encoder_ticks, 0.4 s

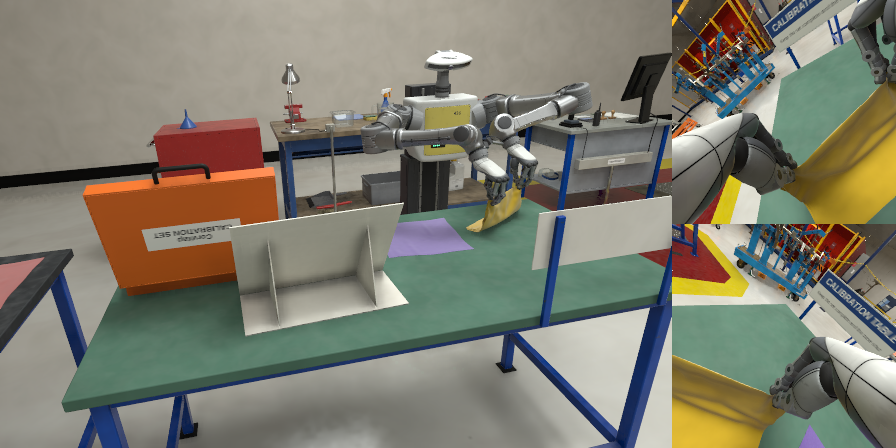R joints 76 50 -61 84 -109 63 -152, 712 -98 119, -1 0 -100, 91 41 -1, 0, tips 17 40 135, 28 50 134, 7 53 135, -11 47 60. L joints 94 47 -91 128 61 -94 127, 589 80 119, 0 1 -100, -91 -42 0, 0, tips 17 -42 135, 26 -52 135, 6 -51 135, -11 -46 60. Torso joints 634. Base. Camera 1977 -887 630, -91 17 -38, 21 98 -5
2916,2611,1349,3003,812,2768,315,0,17,40,135,28,50,134,7,53,135,-11,47,60,3121,2586,1013,3503,2739,982,3491,0,17,-42,135,26,-52,135,6,-51,135,-11,-46,60,634,0,0,2048

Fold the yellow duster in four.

2897,2479,1322,2811,778,2683,249,0,21,73,120,21,38,129,5,39,127,-11,46,60,3029,2598,965,3392,2617,1082,3417,0,21,-73,121,20,-37,128,5,-37,127,-11,-46,60,634,0,0,2048
